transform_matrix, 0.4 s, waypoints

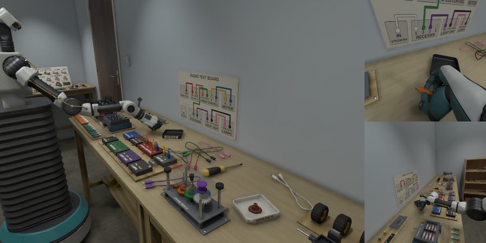R 658 -478 23, 40 31 -86, 62 -79 0, 0, tips 18 35 105, 18 56 108, 7 45 62, -10 42 56, -22 42 51. Base. Camera -60 -1749 533, 56 77 -31, 80 -60 -3
matrix: 0.675 0.619 0.402 0.658 0.533 -0.786 0.314 -0.478 0.510 0.002 -0.860 0.023; gripper: 0.000; thumb: 0.018 0.035 0.105; index: 0.018 0.056 0.108; middle: 0.007 0.045 0.062; ring: -0.010 0.042 0.056; little: -0.022 0.042 0.051
base: 0.000 0.000 0.000

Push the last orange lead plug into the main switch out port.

matrix: 0.675 0.619 0.402 0.659 0.533 -0.785 0.314 -0.478 0.510 0.002 -0.860 0.046; thumb: 0.019 0.046 0.100; index: 0.022 0.045 0.101; ring: -0.011 0.042 0.056; little: -0.021 0.041 0.051
